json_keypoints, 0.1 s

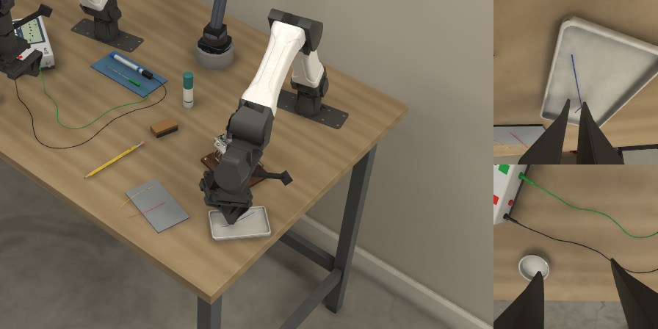R 398 -296 971, -6 -3 -100, 1 100 -3, 75. L 493 314 871, 26 -26 -93, 73 69 1, 14. Camera 1548 827 2188, -65 -30 -70, -46 89 5
{"right": {"points": [404.4, -292.6, 1090.7, 397.2, -343.5, 972.4, 398.3, -248.6, 969.6]}, "left": {"points": [461.0, 345.9, 982.0, 504.9, 326.1, 870.7, 480.2, 302.7, 870.3]}}

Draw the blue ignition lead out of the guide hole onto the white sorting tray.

{"right": {"points": [404.4, -292.6, 1090.7, 397.3, -343.5, 972.4, 398.2, -248.5, 969.6]}, "left": {"points": [460.7, 345.6, 995.3, 513.2, 334.4, 883.8, 469.5, 293.3, 883.5]}}
